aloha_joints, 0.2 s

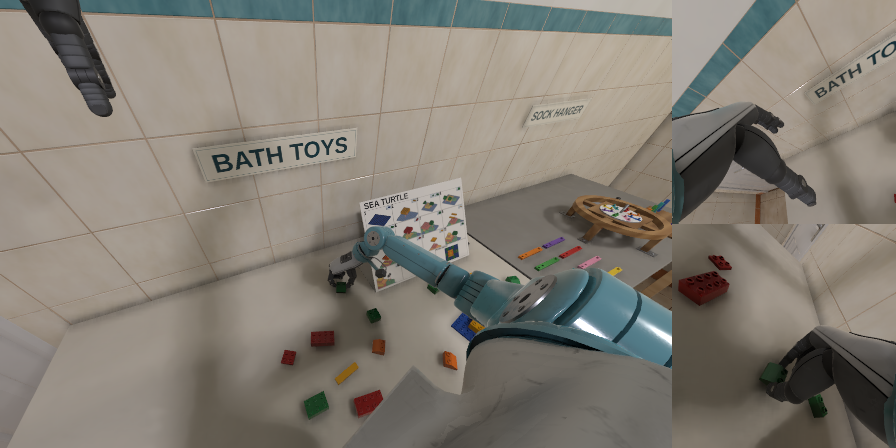R joints 16 43 -11 82 72 -63 -52, 455 -359 23, 0 0 -100, 67 74 -1, 16, tips 15 25 125, 15 70 126, 6 43 74. L joints 122 -5 -57 62 64 -114 59, 472 -32 598, 0 0 -100, -100 0 0, 96, tips 15 12 123, 21 -106 124, 4 -106 125. Torso joints 386. Base. Camera 110 -55 635, 61 -50 -62, -63 -77 0
[2.124, -0.083, -0.998, 1.086, 1.120, -1.989, 1.024, 1.00, 0.015, 0.012, 0.123, 0.021, -0.106, 0.124, 0.004, -0.106, 0.125, 0.271, 0.743, -0.200, 1.432, 1.253, -1.099, -0.911, 0.17, 0.015, 0.025, 0.125, 0.015, 0.070, 0.126, 0.006, 0.043, 0.074, 0.386, 0.000, 0.000, 0.000]

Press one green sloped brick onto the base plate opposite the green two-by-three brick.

[2.124, -0.084, -0.998, 1.086, 1.120, -1.989, 1.024, 1.00, 0.015, 0.012, 0.123, 0.021, -0.106, 0.124, 0.004, -0.106, 0.125, 0.271, 0.743, -0.200, 1.432, 1.253, -1.099, -0.911, 0.14, 0.015, 0.028, 0.124, 0.015, 0.068, 0.125, 0.007, 0.044, 0.074, 0.386, 0.000, 0.000, 0.000]
